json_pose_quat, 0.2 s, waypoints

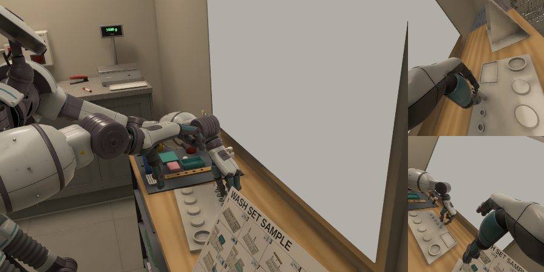R 568 -373 349, 39 25 -88, 75 46 47, 119, tips 21 -14 152, 30 130 154, 6 130 155. L 749 -119 83, 1 -3 -100, -51 86 -3, 7, tips 17 -39 154, 28 -78 155, 9 -54 90. Base. Camera 488 -1261 762, 16 92 -36, 98 -19 -5
{"right": {"position": [0.568, -0.373, 0.349], "rotation": [0.113, 0.473, 0.848, 0.212], "gripper": 0.119, "thumb": [0.021, -0.014, 0.152], "index": [0.030, 0.130, 0.154], "middle": [0.006, 0.130, 0.155]}, "left": {"position": [0.749, -0.119, 0.083], "rotation": [0.002, -0.265, 0.964, -0.014], "gripper": 0.007, "thumb": [0.017, -0.039, 0.154], "index": [0.028, -0.078, 0.155], "middle": [0.009, -0.054, 0.090]}, "base": [0.000, 0.000, 0.000]}

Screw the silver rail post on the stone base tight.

{"left": {"gripper": 0.010, "thumb": [0.021, -0.037, 0.153], "index": [0.023, -0.080, 0.155], "middle": [0.009, -0.054, 0.092]}}
